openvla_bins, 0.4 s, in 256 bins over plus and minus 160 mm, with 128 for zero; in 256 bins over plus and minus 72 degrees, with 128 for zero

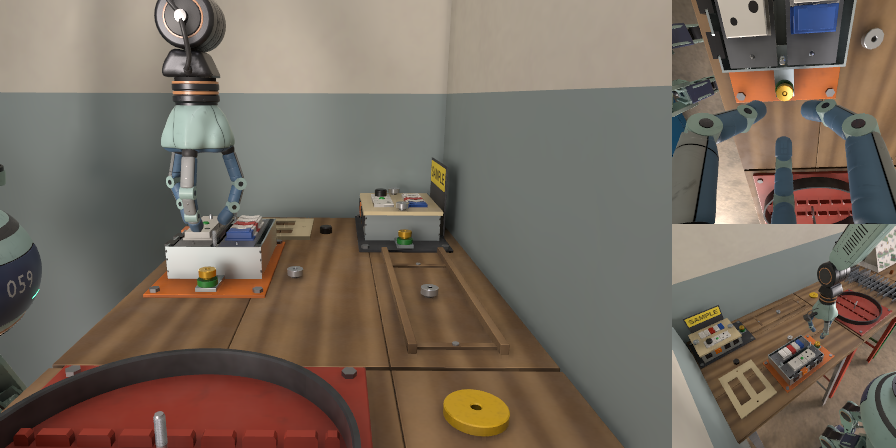R -184 -12 701, -1 97 25, 83 14 -53, 39, tips 0 -28 149, 24 13 149, -24 13 148. Base. Camera 271, 0 -97 -24

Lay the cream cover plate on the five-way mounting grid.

128 128 128 128 128 128 255 128 94 124 158 146 124 99 145 124 128 128 128
